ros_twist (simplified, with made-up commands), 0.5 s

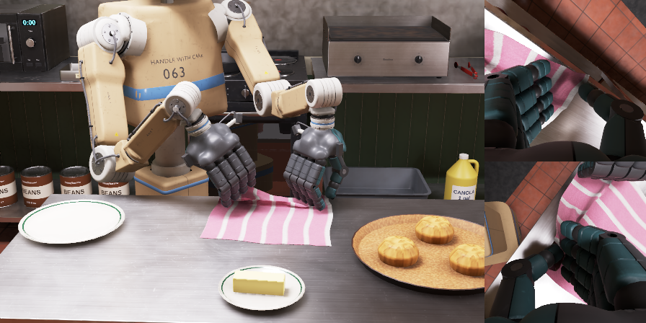R 515 -158 955, 25 39 -88, 96 -18 19, 0, tips 0 -17 180, 43 3 183, 14 3 183, -14 3 183, -43 3 183. L 637 25 927, 0 0 -100, 14 99 0, 44, tips 0 36 180, 43 -33 183, 14 -33 183, -14 -33 183, -43 -33 183. Camera 1706 -1188 1592, -70 62 -34, 67 75 -1

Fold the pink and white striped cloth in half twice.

right_twist: {linear: {x: 0.000, y: 0.000, z: 0.000}, angular: {x: 0.00, y: 0.00, z: 0.00}}
right_gripper: {position: 0.000}
right_thumb: {thumb_x: 0.000, thumb_y: 0.000, thumb_z: 0.000}
right_index: {index_x: 0.000, index_y: 0.000, index_z: 0.000}
right_middle: {middle_x: 0.000, middle_y: 0.000, middle_z: 0.000}
right_ring: {ring_x: 0.000, ring_y: 0.000, ring_z: 0.000}
right_little: {little_x: 0.000, little_y: 0.000, little_z: 0.000}
left_twist: {linear: {x: -0.002, y: -0.008, z: -0.001}, angular: {x: 0.00, y: 0.00, z: 0.00}}
left_gripper: {position: 0.036}
left_thumb: {thumb_x: 0.000, thumb_y: -0.009, thumb_z: 0.000}
left_index: {index_x: 0.000, index_y: 0.008, index_z: 0.000}
left_middle: {middle_x: 0.000, middle_y: 0.008, middle_z: 0.000}
left_ring: {ring_x: 0.000, ring_y: 0.008, ring_z: 0.000}
left_little: {little_x: 0.000, little_y: 0.008, little_z: 0.000}
